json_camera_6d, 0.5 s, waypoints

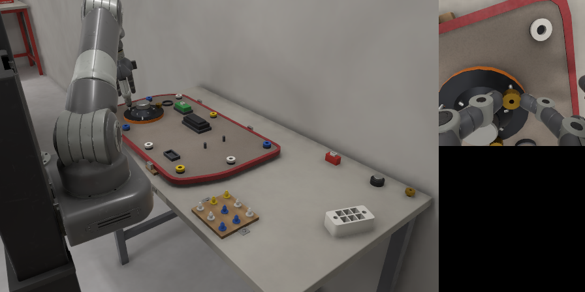R -373 -191 1533, 10 83 54, -29 -50 82, 19, tips 0 -23 175, 30 94 176, 0 19 178, -30 94 177. Base. Camera 1516, -2 -87 -48
{"arm": {"position": [-0.373, -0.191, 1.533], "rotation": [-0.952, 0.239, -0.193, -0.291, -0.497, 0.817], "gripper": 0.019, "thumb": [0.000, -0.023, 0.175], "index": [0.030, 0.094, 0.176], "middle": [0.000, 0.019, 0.178], "ring": [-0.030, 0.094, 0.177]}, "base": [0.000, 0.000, 0.000]}

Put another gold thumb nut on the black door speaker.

{"arm": {"position": [-0.371, -0.184, 1.537], "rotation": [-0.952, 0.239, -0.194, -0.291, -0.498, 0.817], "gripper": 0.004, "thumb": [0.000, -0.016, 0.172], "index": [0.030, 0.094, 0.176], "middle": [0.000, 0.008, 0.173], "ring": [-0.030, 0.095, 0.177]}, "base": [0.000, 0.000, 0.000]}
